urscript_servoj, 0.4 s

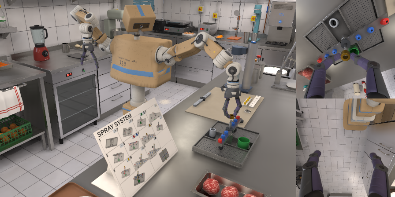R joints 150 27 -109 120 -71 49 93, 288 -192 289, 0 0 -100, 0 100 0, 126, tips 0 -74 146, 0 74 147. L joints -19 125 -34 60 -42 49 53, 237 769 177, 7 12 -99, -86 51 0, 20, tips 0 18 145, 0 -18 146. Torso joints 550. Base. Camera 1444 1077 774, -76 -52 -40, -57 82 1
servoj([2.6102, 0.4649, -1.9110, 2.0878, -1.2343, 0.8614, 1.6148]) # right
rq_move(0) # right
set_thumb([0.000, -0.074, 0.146]) # right
set_index([0.000, 0.074, 0.147]) # right
servoj([-0.3378, 2.1773, -0.5937, 1.0528, -0.7401, 0.8527, 0.9187]) # left
rq_move(214) # left
set_thumb([0.000, 0.018, 0.145]) # left
set_index([0.000, -0.018, 0.146]) # left
set_torso([0.550])
set_base([0.000, 0.000, 0.0000])

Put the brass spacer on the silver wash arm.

servoj([-0.3363, 2.1707, -0.5917, 1.0580, -0.7382, 0.8413, 0.9201]) # left
rq_move(244) # left
set_thumb([0.000, 0.011, 0.142]) # left
set_index([0.000, -0.005, 0.142]) # left
